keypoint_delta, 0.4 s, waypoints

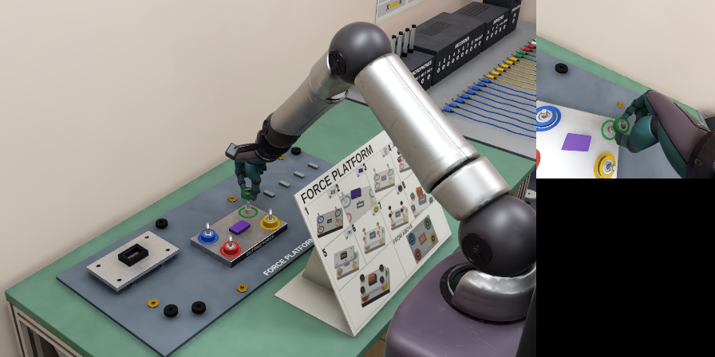R -38 863 1328, 0 100 0, -52 0 85, 16, tips 15 24 124, 16 66 125, 7 45 62, -10 42 56, -22 41 51. Base. Camera 951, 1 53 85, 100 -1 0

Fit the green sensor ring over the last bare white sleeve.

R500512500493500513509500487t503519495i502482494m500500500r500501499l500501500 B500500500
